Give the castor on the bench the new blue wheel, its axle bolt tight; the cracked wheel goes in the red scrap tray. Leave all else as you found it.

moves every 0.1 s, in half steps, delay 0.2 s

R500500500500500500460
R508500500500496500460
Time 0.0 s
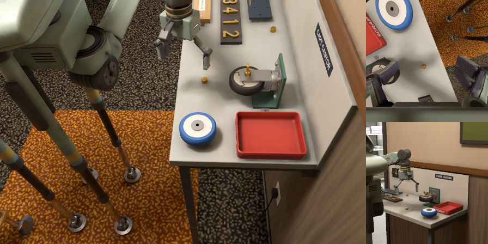C553 R495640407502600494413504549120e463612488

R522498498500490500460
R544496495500484502460
R564492494500476502460
R576492493502468502460
R584492492502466502460
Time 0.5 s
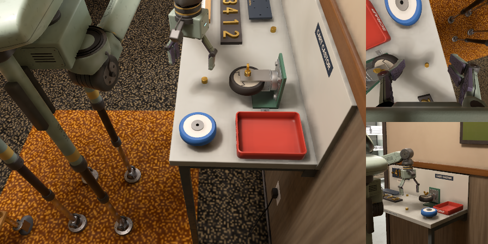C553 R506639406501600495406503534085e466609485

R586490491502466500460
R590490491504464499460e543484461
R584492492504464499468e553496459
R580492492504466501500
R566494493504472499500
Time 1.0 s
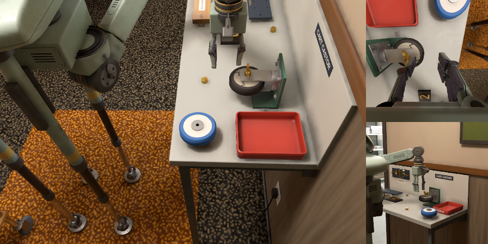C553 R527637404500600498400500505043e477604475

R546496495504482499500
R526496497502490500500
hold
hold
R500500500500500498500
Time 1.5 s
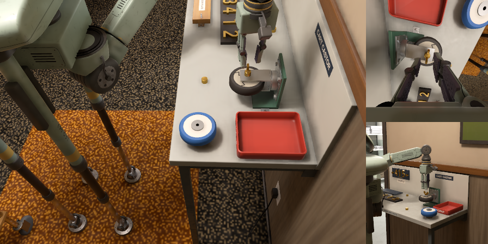C553 R538636403499600500401499489030e482601468

hold
hold
R500504500
R498522500500496500500
R498542500500494500500
R498550498500496500500
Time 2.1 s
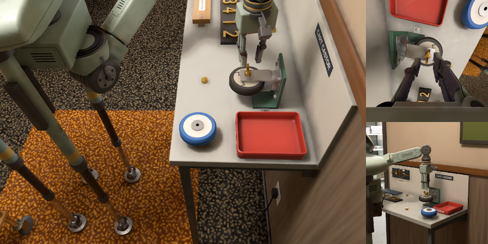C553 R539637403500600500401500489030e482602469

R500546500
R500528500
hold
hold
R500500500500500500470
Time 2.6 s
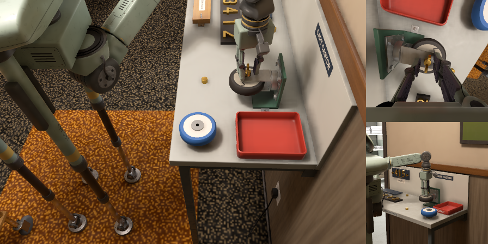C553 R538647403500600500401500486030e483606471

hold
hold
hold
hold
hold
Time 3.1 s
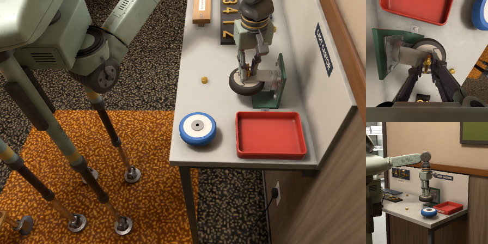C553 R538647403500600500401500486016e483606471

hold
hold
hold
hold
R500498500500464500500e507512503
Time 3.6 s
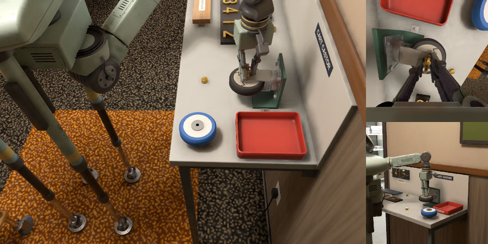C553 R538647403500600500401500486015e483606471

R500498500500428500500e504508501
R500498500500414500500e504508501
R500498500500410500500
R500498500500412500500e498498500
R500500500500420500500e500502500
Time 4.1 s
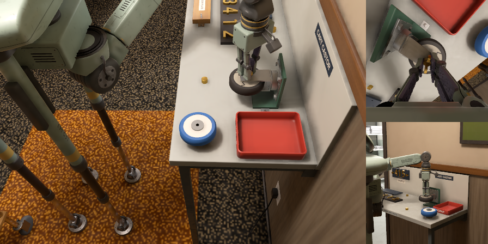C553 R538647403500600500426500433015e483606471

R500500500500452500500
R500500500500484500530
hold
hold
hold
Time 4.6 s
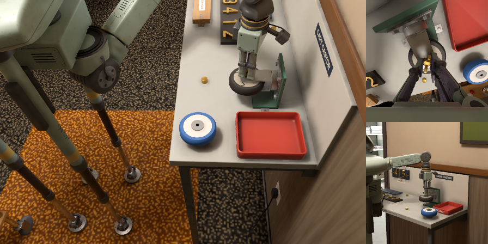C553 R538647403500600500456500410021e483606471

hold
hold
R496500499
R477498498
R458498496500502500500
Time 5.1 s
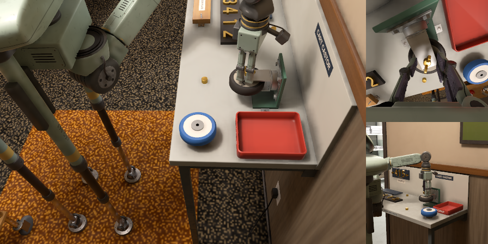C553 R538647403500600500456500410046e483606471

R454498485
R463500468500504500500
R481500457e526510485
R499500451e546524475
R520500457498502500500e545518469
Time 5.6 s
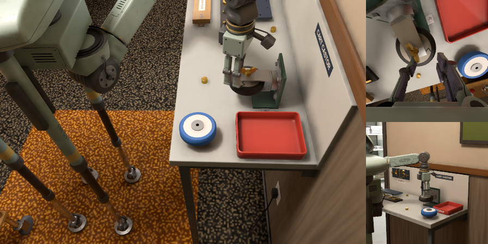C553 R529647397500600501454501411046e482606472

R534500467498504500500
R544500485500504500500
R548500505500504500500
R540500525
R526502540500502500500
